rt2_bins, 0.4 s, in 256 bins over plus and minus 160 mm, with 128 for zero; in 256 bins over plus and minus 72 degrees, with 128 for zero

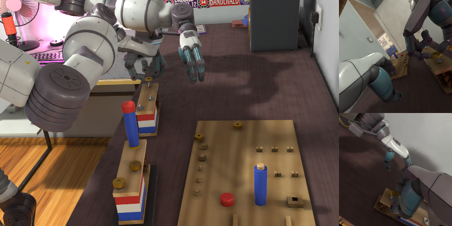R 577 188 113, 5 1 -100, 100 -7 5, 9, tips 24 36 133, 27 76 136, 9 56 79. L 726 206 99, 8 -42 -90, -15 89 -43, 60, tips 21 -18 153, 30 -98 154, 6 -99 154. Base. Camera 667 -1069 634, -2 89 -46, 100 -2 -10

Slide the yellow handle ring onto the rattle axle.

0 128 128 127 128 128 128 255 128 128 128 128 128 128 128 128 128 128 128 128 128 128 128 126 128 128 128 128 128 128 128 128 128 128 128 128
